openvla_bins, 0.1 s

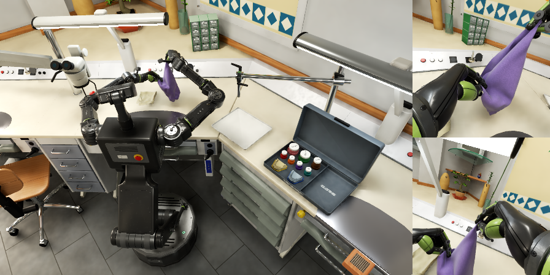R -244 -487 1756, -37 16 91, -2 -99 16, 0, tips 17 54 119, 25 57 126, 5 44 119, -10 43 56, -22 42 51. L -311 -380 1873, 83 45 34, -18 79 -59, 0, tips 13 -59 116, 23 -53 125, 5 -39 116, -10 -43 56, -22 -42 51. Base. Camera 1235, -6 -70 -71

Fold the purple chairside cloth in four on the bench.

126 128 127 128 128 128 0 128 128 128 128 128 128 128 128 128 128 128 128 128 128 128 129 130 127 126 130 128 0 128 128 128 128 128 128 128 128 128 128 128 128 128 128 128 128 128 128
